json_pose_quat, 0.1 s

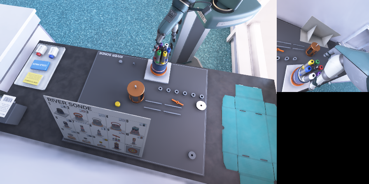R 240 -402 264, 0 0 -100, 38 -92 0, 71, tips 16 -11 123, 16 105 124, 5 44 75. Base. Camera 621 -610 732, -35 7 -93, 25 97 -2
{"arm": {"position": [0.240, -0.402, 0.264], "rotation": [0.000, -0.981, -0.194, 0.001], "gripper": 0.071, "thumb": [0.016, -0.011, 0.123], "index": [0.016, 0.105, 0.124], "middle": [0.005, 0.044, 0.075]}, "base": [0.000, 0.000, 0.000]}

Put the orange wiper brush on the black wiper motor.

{"arm": {"position": [0.244, -0.401, 0.271], "rotation": [0.000, -0.981, -0.193, 0.002], "gripper": 0.057, "thumb": [0.015, 0.000, 0.124], "index": [0.015, 0.094, 0.125], "middle": [0.006, 0.044, 0.074]}}
